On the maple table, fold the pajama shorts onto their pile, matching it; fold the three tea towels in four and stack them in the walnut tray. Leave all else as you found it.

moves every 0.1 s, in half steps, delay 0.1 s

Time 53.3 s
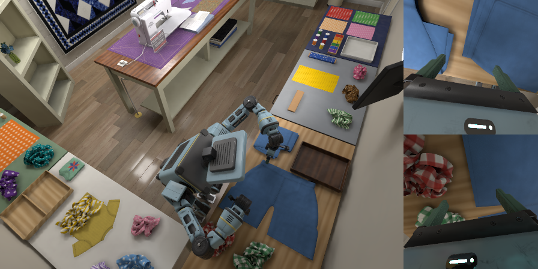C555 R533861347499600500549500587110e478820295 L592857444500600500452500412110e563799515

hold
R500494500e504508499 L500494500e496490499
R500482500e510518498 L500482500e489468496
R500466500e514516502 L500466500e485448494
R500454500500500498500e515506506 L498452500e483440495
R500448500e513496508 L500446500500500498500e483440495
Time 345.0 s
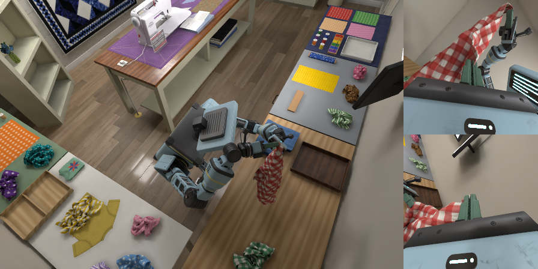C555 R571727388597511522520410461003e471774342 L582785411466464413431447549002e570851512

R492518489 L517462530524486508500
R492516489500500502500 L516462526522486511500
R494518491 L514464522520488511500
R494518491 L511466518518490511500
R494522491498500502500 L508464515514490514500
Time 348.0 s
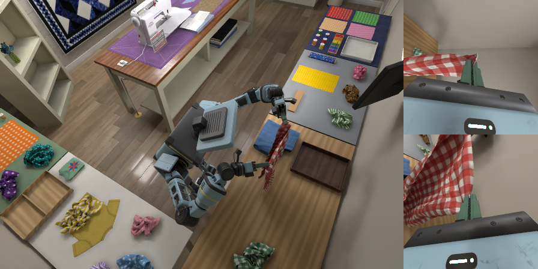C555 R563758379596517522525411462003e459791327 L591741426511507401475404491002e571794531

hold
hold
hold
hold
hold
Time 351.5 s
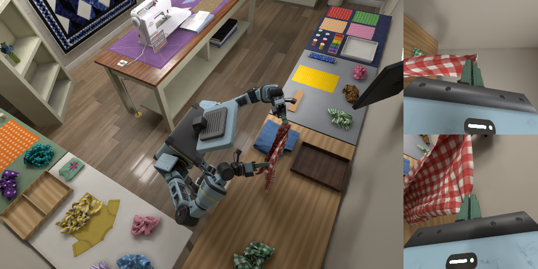C555 R563758379596517522525411462003e459791327 L591741426511507401475404491002e571794531

hold
hold
hold
hold
hold
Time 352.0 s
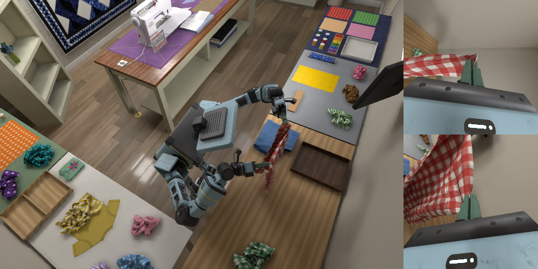C555 R563758379596517522525411462003e459791327 L591741426511507401475404491002e571794531

hold
hold
hold
hold
hold
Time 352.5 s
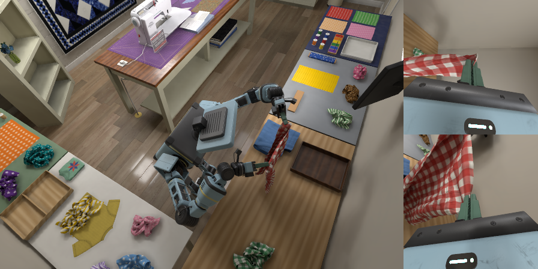C555 R563758379596517522525411462003e459791327 L591741426511507401475404491002e571794531

hold
hold
hold
hold
hold
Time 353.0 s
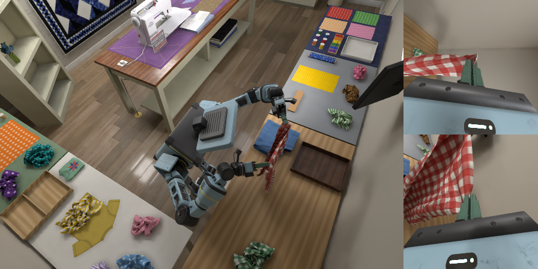C555 R563758379596517522525411462003e459791327 L591741426511507401475404491002e571794531

hold
R500500500500500500510
R500500500500500500505
R500500500500500500508
hold
hold
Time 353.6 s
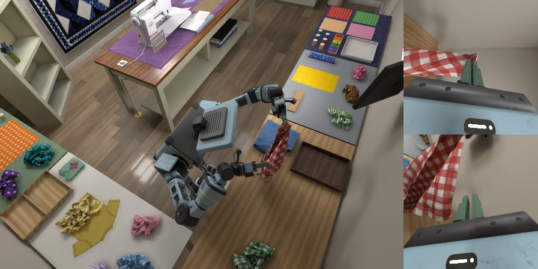C555 R563758379596517522525411462016e459791327 L591741426511507401475404491002e571794531

hold
R500500500500500500515
hold
hold
hold
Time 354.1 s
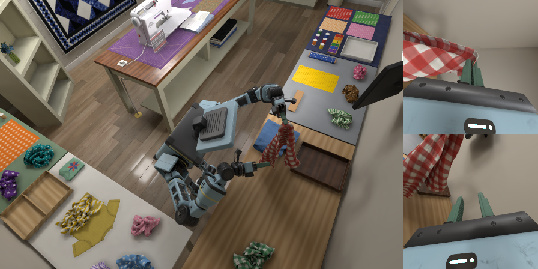C555 R563758379596517522525411462034e459791327 L591741426511507401475404491002e571794531

R500500500500500500511
hold
hold
hold
R494498499500500500507
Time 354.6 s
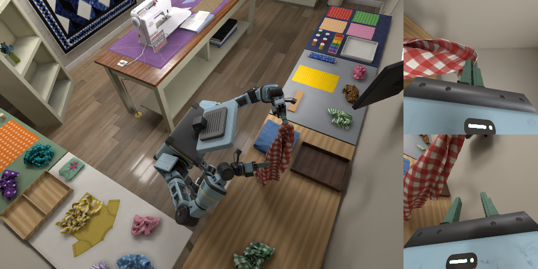C555 R563758379596517522525411462045e459791327 L591741426511507401475404491002e571794531

R479496497
R463494494500500500506e468496491
R448492490e456496489 Le498494502
R445490486 L498498500
R453490487 L498496498500500502500
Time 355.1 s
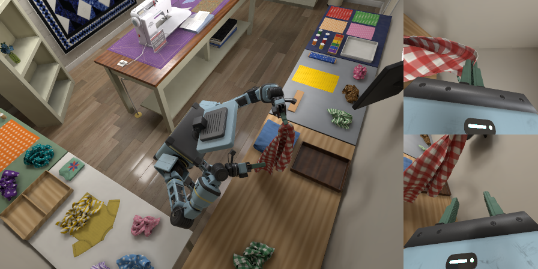C555 R553756377596517522524411462058e451791324 L590741426511507401475404491002e571793532

R468498489 L497496494
R482508491502500502500 L497492492500498502500
R493518491507498503503 L496488488
R495530495511498504500 L494486487501498504500
R497546492515498506500 L493484483501496504500
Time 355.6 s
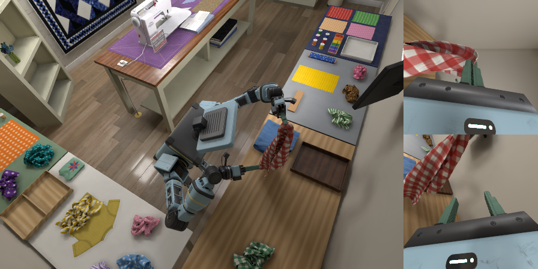C555 R548759375596518524526413458061e446794322 L589738423512507401477403490002e570790529

R497556494519498507500 L491482481501494504500
R495566495524496508500 L489480480501496504500
R495574497528496510500 L489478480501496504500
R497582496530496511500e468542489 L490478477501494506500
R497588496530496511500e466540491 L488476476501494506500
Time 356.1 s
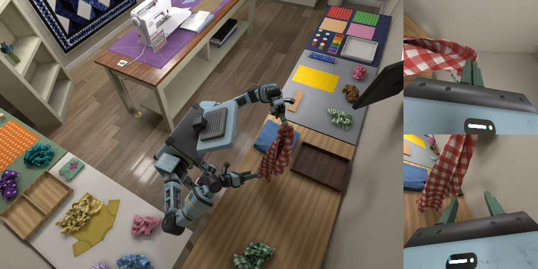C555 R547775373594519530533425442061e441803320 L587733418515509402481403488002e570786525

R495592497530494513500e465540493 L488476476499494506500
R495596497532494513500 L488474476499494504500
R498596498535496515500 L488474476499494504500
R498596498533496515500 L488474476499494506500
R498594498533496515500 L488476476501494506500
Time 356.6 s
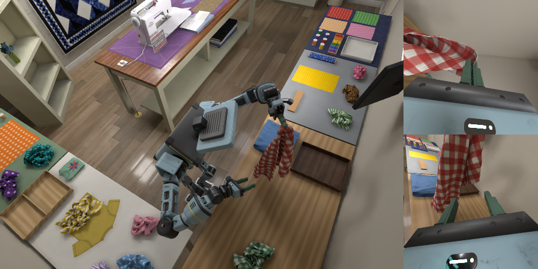C555 R546801373590519539544451425061e432814318 L584727412520509403486402488002e567779519

R498592498533496515500 L488476478501494504500
R498590500531494515500 L488478478499494504500
R498584498529496514500e488526504 L491480479499494504500
R498578498526496512500e490524504 L491480481499496504500
R498570500522496513500e494530503 L491480483499496504500
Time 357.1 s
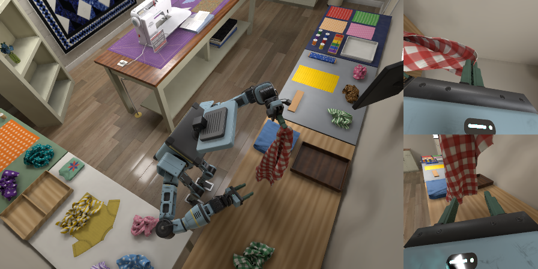C555 R546825372586518548551480416061e427824319 L581721406525510404491401487002e564772512

R500562500520496511500e499534504 L494486485e486480488
R500550500518498509500e499530504 L494486489500496502500e487482492
R500538500513498508500 L495490493
R500526500507498505500 L497494494498498502500
R500514500505500503500 L499496496
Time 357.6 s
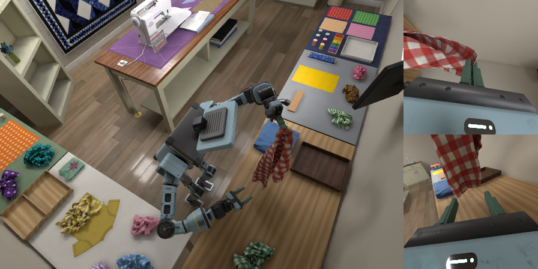C555 R545839372583517553554499416061e426832320 L579717402528511404494401487002e561767508

R500504500502500502500
hold
hold
hold
hold
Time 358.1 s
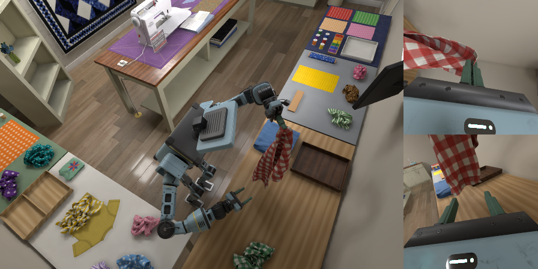C555 R545840372583517554555500416061e426833320 L579717402528510404495401488002e560767508

hold
hold
hold
hold
hold
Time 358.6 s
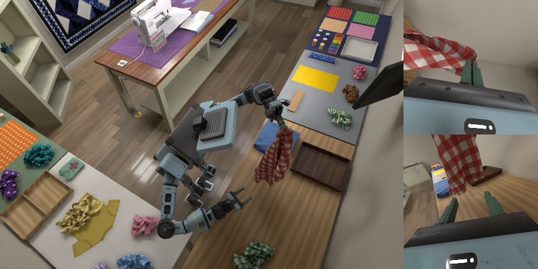C555 R545840372583517554555500416061e426833320 L579717402528510404495401488002e560767508

hold
hold
hold
hold
hold
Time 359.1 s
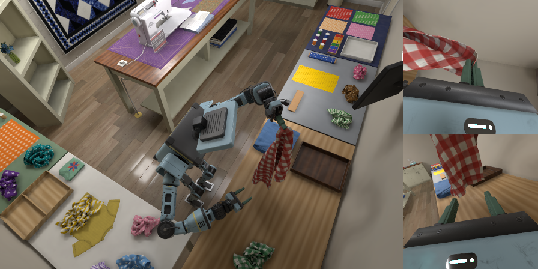C555 R545840372583517554555500416061e426833320 L579717402528510404495401488002e560767508

hold
hold
hold
hold
hold
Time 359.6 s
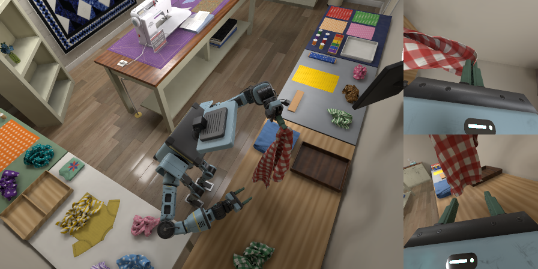C555 R545840372583517554555500416061e426833320 L579717402528510404495401488002e560767508

hold
hold
hold
hold
hold
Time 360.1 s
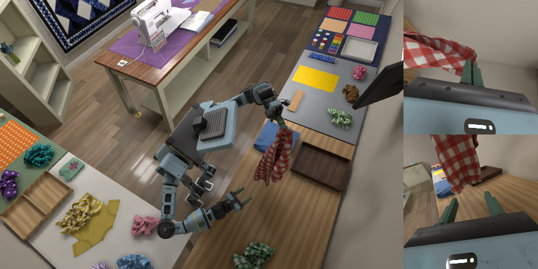C555 R545840372583517554555500416061e426833320 L579717402528510404495401488002e560767508

hold
hold
hold
hold
hold
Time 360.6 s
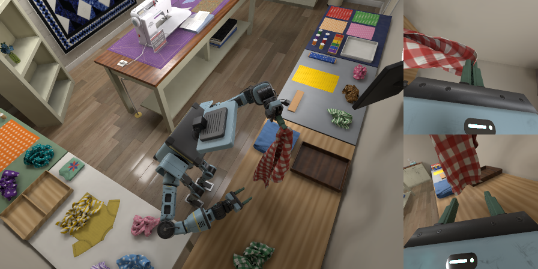C555 R545840372583517554555500416061e426833320 L579717402528510404495401488002e560767508

hold
hold
hold
hold
hold
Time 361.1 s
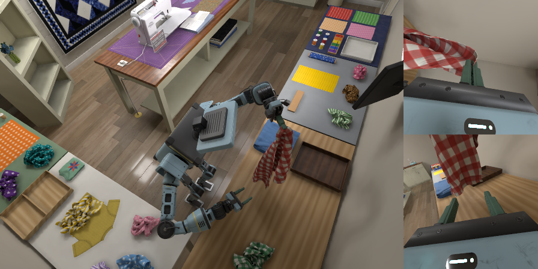C555 R545840372583517554555500416061e426833320 L579717402528510404495401488002e560767508

hold
hold
hold
hold
hold
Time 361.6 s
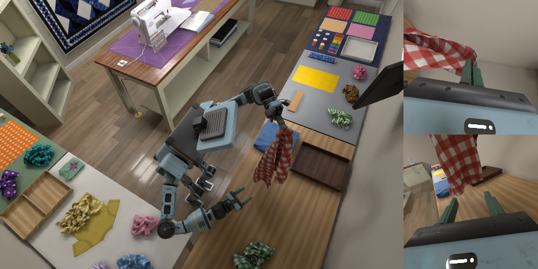C555 R545840372583517554555500416061e426833320 L579717402528510404495401488002e560767508

hold
hold
hold
hold
hold
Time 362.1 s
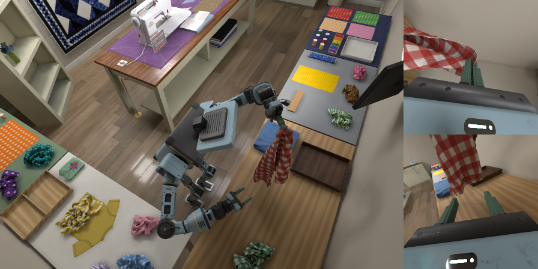C555 R545840372583517554555500416061e426833320 L579717402528510404495401488002e560767508

hold
hold
hold
hold
hold
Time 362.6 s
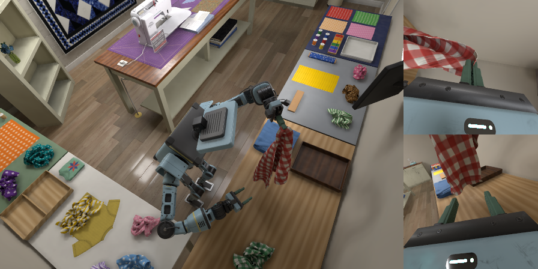C555 R545840372583517554555500416061e426833320 L579717402528510404495401488002e560767508

hold
hold
hold
hold
hold
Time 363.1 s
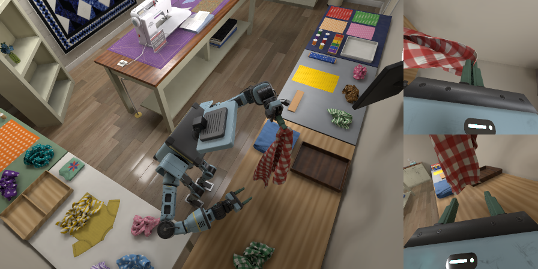C555 R545840372583517554555500416061e426833320 L579717402528510404495401488002e560767508

hold
hold
hold
hold
hold
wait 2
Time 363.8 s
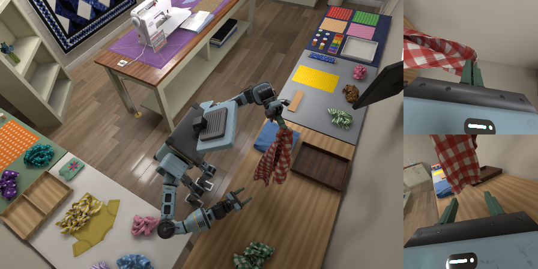C555 R545840372583517554555500416061e426833320 L579717402528510404495401488002e560767508

hold
hold
hold
hold
hold
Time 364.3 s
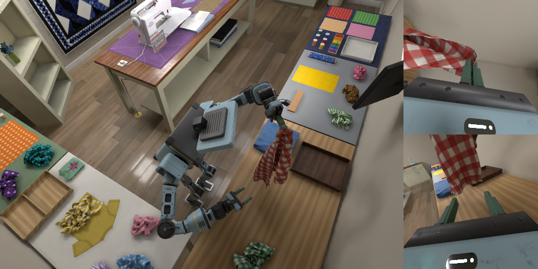C555 R545840372583517554555500416061e426833320 L579717402528510404495401488002e560767508

hold
hold
hold
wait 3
R500502500
R506502497500496500500
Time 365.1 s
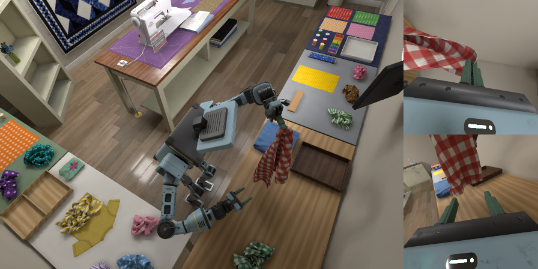C555 R545840372583517554555500416061e426833320 L579717402528510404495401488002e560767508

R514502496500490500500
R523504494500484502500
R531504491500478502500
R539504490500472500500
R545504489502468498500
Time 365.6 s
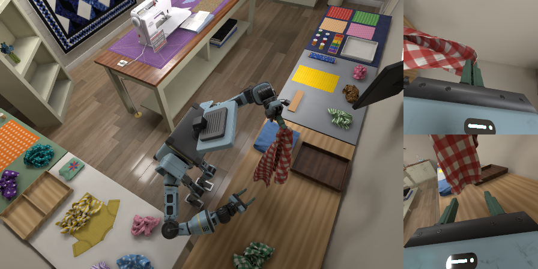C555 R550841371576518563564501423061e432839321 L579717402528510404495401488002e560767508

R547504488505466495500
R545502489507466495500
R541502491509468494500
R538502494509470493500
R528504500507476493500
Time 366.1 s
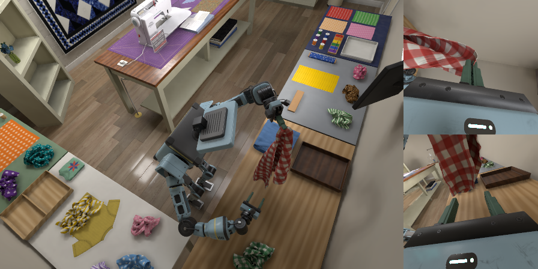C555 R562842368553511584584501446061e456848328 L579717402528510404495401488002e560767508

R521502505505480495500
R514502512504484499500
R513502518502486500500
R514504524502488500500
R517502530502488500497
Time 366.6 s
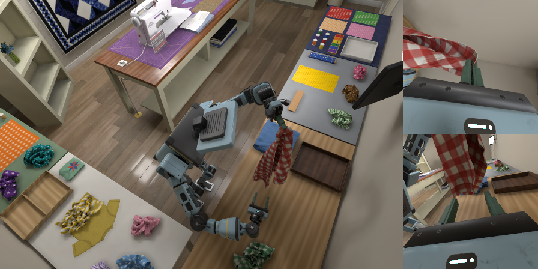C555 R567842370537504593593500463061e471847335 L579717402528510404495401488002e560767508

R518502534502490500497
R518502536502490500500
R518502536504490499500
R520500535504492499500
R517500532502494500500
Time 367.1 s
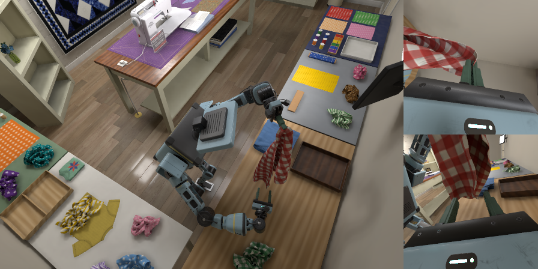C555 R572843379527502596596500473058e481847341 L579717402528510404495401488002e560767508

R514500526502494500500
R509502519
R506502511
R503500506
hold
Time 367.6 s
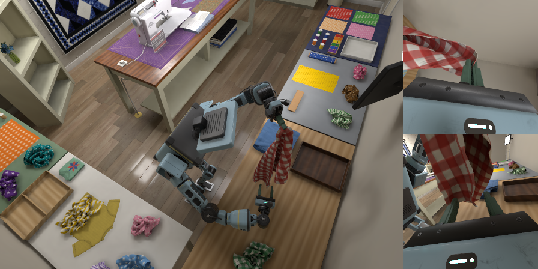C555 R575843386523500597597500477058e486846346 L579717402528510404495401488002e560767508

hold
hold
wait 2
R502498500500498500491
R504496501500498500476
R507494503
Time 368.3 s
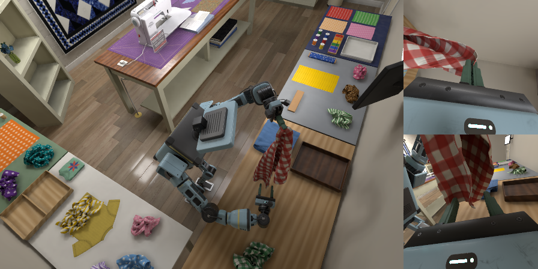C555 R575842386522500598598500478050e487846347 L579717402528510404495401488002e560767508

R505496503
R502496502
hold
hold
R500500500500500500486
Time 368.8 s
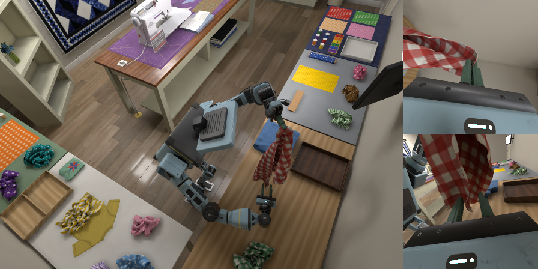C555 R576842386522500598598500478034e488845347 L579717402528510404495401488002e560767508

hold
hold
hold
R500500500500500500488
hold
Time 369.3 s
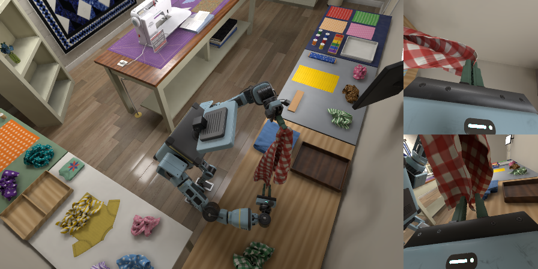C555 R576842386522500598598500478020e488845347 L579717402528510404495401488002e560767508

hold
hold
R500500500500500500495
hold
hold
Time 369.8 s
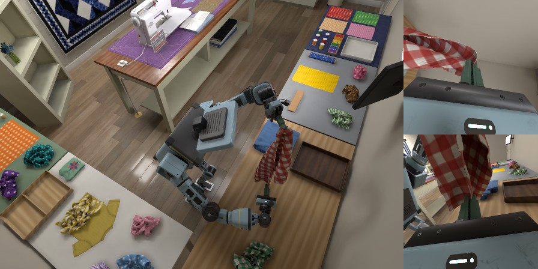C555 R576842386522500598598500478002e488845347 L579717402528510404495401488002e560767508

hold
hold
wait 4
R498498498498502498500 L500502502502500500500
R495496497496504499500 L501506506
R493494491491506497500 L504510510502500502500
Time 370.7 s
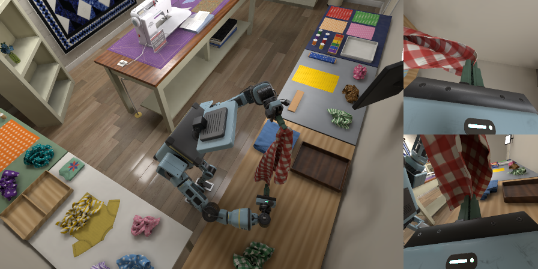C555 R576841386523501597597499477002e488845347 L579717402528511405494401487002e560767508

R488490486489508496500 L506514513503500504500
R483484482485512494500 L507518517505500503500
R480482479481514493500 L505524521507500503500
R478480475479516493500e450480455 L506526525507500503500
R475476472478516491500e448476456 L508530527507500503500
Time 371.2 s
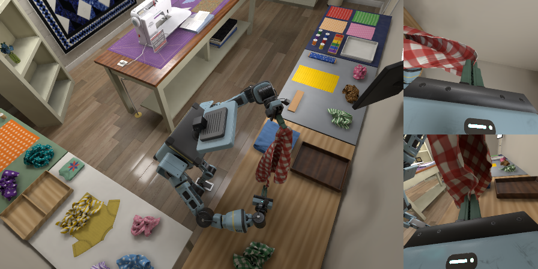C555 R572838382533513594594491468002e479844339 L581722407528515405497401483002e562769512

R473474468476518490500e442474457 L511534529507500505500
R471472468474520490500 L511536531509500505500
R470470466474522490500 L511536533509500505500
R470470464474522490500 L511540533509500505500
R470468464472520488500 L511540533509500505500
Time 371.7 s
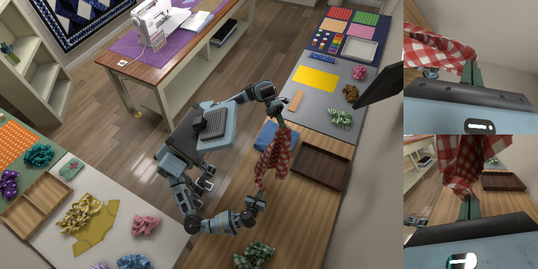C555 R564830372553531579584472454002e460835325 L584733416527523407501403476002e565775521

R470466464472520488500 L511542533509500505500
R470466464474520488500 L511542531509500505500e501514532
R470468464476520490500 L511542531511500504500
R471468468476518492500 L509538529511500504500
R473468470476518492500 L508540527509500505500
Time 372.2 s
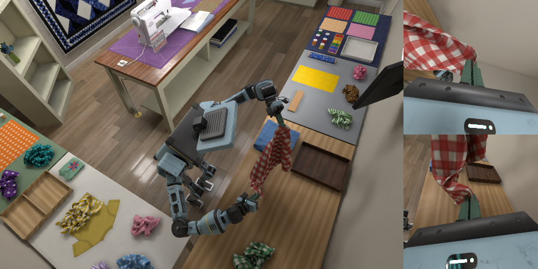C555 R556821363568541560573454449002e448828320 L586743423526531409504405469002e566779528

R475472472479516493500 L508538525509498505500
R478474475479512495500 L506536523509498505500
R480474477479510497500 L505536519509500503500
R480474479480510499500 L505540517509500503500
R480474479480510501500 L505540519509500505500
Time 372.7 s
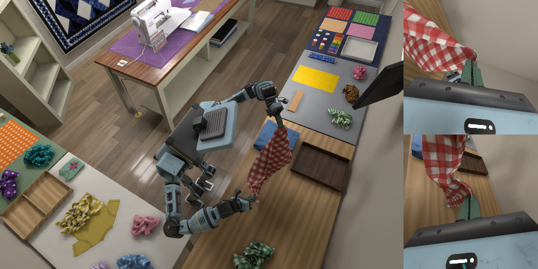C555 R550813355577549540564440452002e438819318 L588754430526540412508408461002e567785535

R478472479478510501500e484468499 L503542520509500505500
R478472477476510502500 L505546519511500504500
R476470479474510502500 L505548519511500504500
R478472477474510504500 L505548519511498504500e496514525
R478470477474510504500 L503548520511498504500e496512523
